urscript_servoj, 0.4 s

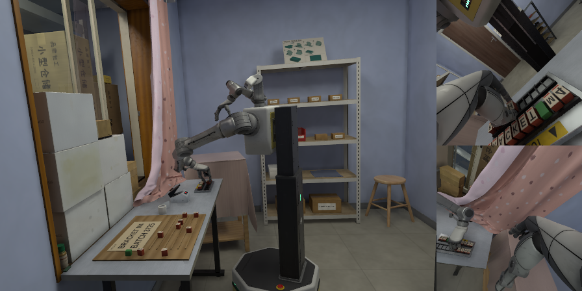R joints 87 90 -42 133 -84 93 -114, 407 -242 483, 0 0 -100, 100 0 0, 104, tips 9 -10 133, 25 112 135, 7 113 135, -11 113 131. L joints 70 21 -96 60 -40 75 47, 489 -62 52, -15 -27 -95, 93 28 -22, 8, tips 16 -34 134, 17 -67 135, 7 -48 68, -11 -46 60. Torso joints 733. Base. Camera -474 1725 598, 43 -89 -14, -90 -42 -7
servoj([1.5261, 1.5746, -0.7246, 2.3204, -1.4736, 1.6184, -1.9817]) # right
rq_move(0) # right
set_thumb([0.009, -0.010, 0.133]) # right
set_index([0.025, 0.112, 0.135]) # right
set_middle([0.007, 0.113, 0.135]) # right
set_ring([-0.011, 0.113, 0.131]) # right
servoj([1.2217, 0.3621, -1.6801, 1.0400, -0.7062, 1.3094, 0.8178]) # left
rq_move(236) # left
set_thumb([0.016, -0.034, 0.134]) # left
set_index([0.017, -0.067, 0.135]) # left
set_middle([0.007, -0.048, 0.068]) # left
set_ring([-0.011, -0.046, 0.060]) # left
set_torso([0.733])
set_base([0.000, 0.000, 0.0000])

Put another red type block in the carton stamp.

servoj([1.5253, 1.5749, -0.7247, 2.3205, -1.4740, 1.6178, -1.9819]) # right
servoj([1.3232, 0.3004, -1.7791, 1.0652, -0.7877, 1.2427, 1.0121]) # left
rq_move(255) # left
set_thumb([0.015, -0.053, 0.128]) # left
set_index([0.020, -0.049, 0.128]) # left
set_base([0.000, 0.000, -0.0001])
